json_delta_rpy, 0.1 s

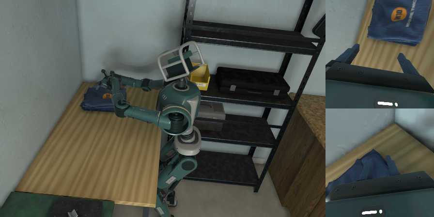R 700 -560 883, 73 -31 -61, -41 -91 -2, 36. L 543 -213 1043, 45 -44 -78, -89 -14 -44, 108. Base. Camera 136 1404 2025, -1 -83 -55, -99 -5 9

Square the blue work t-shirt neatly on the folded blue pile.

{"right": {"position": {"x": 0.0, "y": 0.6, "z": -2.7}}}
